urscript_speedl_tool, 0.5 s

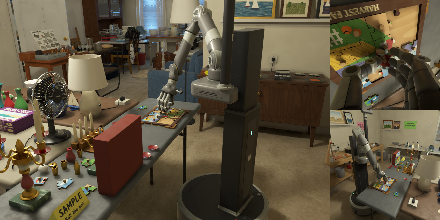R -12 666 1878, -29 91 -31, -55 -42 -72, 18, tips 0 -22 176, 30 21 178, 0 20 178, -30 21 178. Base. Camera 722, -1 34 94, 100 2 0

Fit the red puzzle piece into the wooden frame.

speedl(in_tool([-0.002, -0.001, 0.003, 0.00, 0.00, 0.00]), a=5)
rq_move(242)
set_thumb([0.000, 0.004, 0.002])
set_index([0.000, -0.005, 0.000])
set_middle([0.000, -0.010, 0.000])
set_ring([0.000, -0.005, 0.000])
set_base([0.000, 0.000, 0.000])
